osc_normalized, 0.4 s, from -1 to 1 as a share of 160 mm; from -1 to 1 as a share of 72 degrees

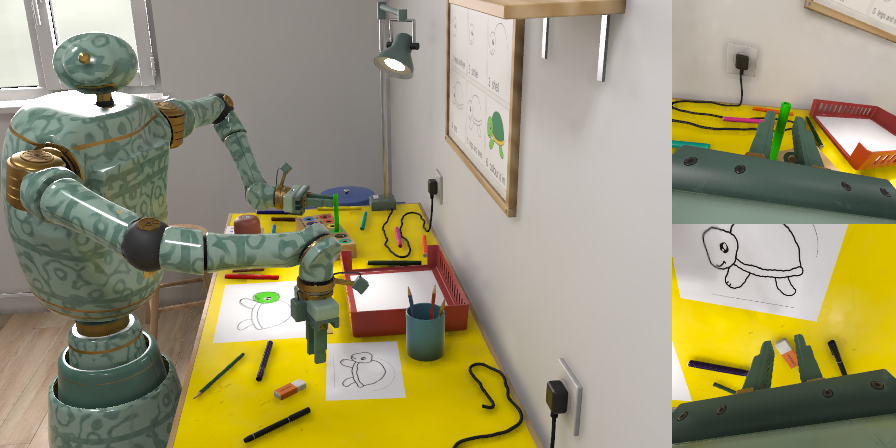R 638 -221 73, -4 -3 -100, 65 -76 -1, 27. L 449 472 132, 100 8 -5, 8 -100 0, 23. Base. Camera 1056 -1347 769, -29 89 -35, 95 29 -4

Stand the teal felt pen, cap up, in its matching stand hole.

[-0.123, 0.002, 0.133, 0.000, 0.000, 0.000, 0.51, -0.148, -0.067, 0.121, -0.001, 0.045, 0.000, 0.59, 0.000, 0.000, 0.000]
